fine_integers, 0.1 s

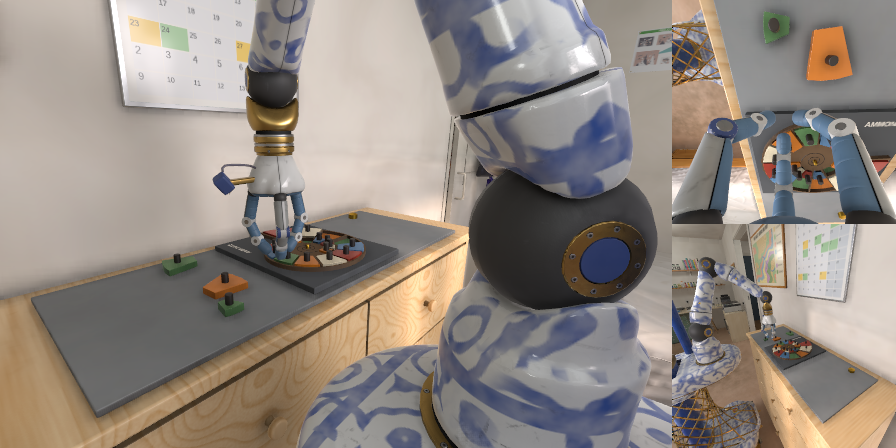R 438 -56 82, 0 -2 -100, 85 -52 1, 24, tips 0 -20 146, 18 10 147, -18 10 146. Base. Camera 25 283 266, 63 -73 -27, -76 -65 2
43750,-5592,8162,27229,15282,-121,2414,0,-1990,14646,1773,974,14662,-1759,968,14621,0,0,0

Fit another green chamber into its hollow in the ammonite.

43274,171,8120,29262,11336,7,2434,0,-2038,14650,1810,1004,14661,-1774,968,14616,-3,-10,-1
